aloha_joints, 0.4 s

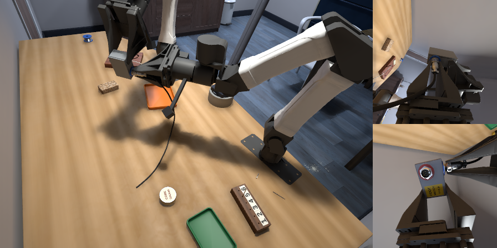R joints 41 -13 105 26 95 3, 372 -44 260, 72 51 -47, -58 82 1, 44. L joints 54 -14 147 -41 91 -73, 340 -16 222, 59 -81 -2, 25 16 95, 17. Camera 558 449 542, -47 -53 -70, -80 59 8
[0.951, -0.248, 2.560, -0.722, 1.583, -1.267, 0.23, 0.719, -0.224, 1.832, 0.452, 1.661, 0.056, 0.59]

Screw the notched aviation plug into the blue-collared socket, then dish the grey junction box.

[0.951, -0.244, 2.565, -0.739, 1.583, -1.289, 0.48, 0.719, -0.224, 1.832, 0.452, 1.661, 0.056, 0.46]
